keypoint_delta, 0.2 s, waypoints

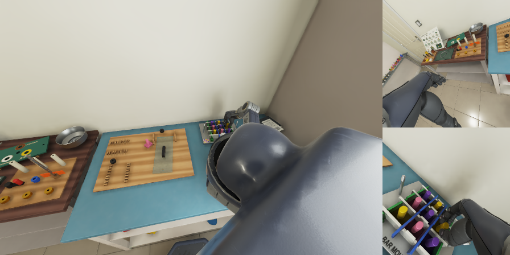R 244 625 673, -3 100 1, -33 -2 94, 8, tips 15 34 124, 24 56 126, 6 56 125, -10 43 56, -22 42 51. L -497 319 -193, 0 100 0, 79 0 -62, 96, tips 15 12 123, 21 -106 124, 4 -106 125, -13 -107 122, -28 -104 102. Base. Head -52 44. Camera 693, 0 70 72, 100 0 0

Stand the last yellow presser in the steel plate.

R499508500500500504502500496t500499500i500501500m500501500r500500500l500500500 L500500500500500500500500500 B500500500
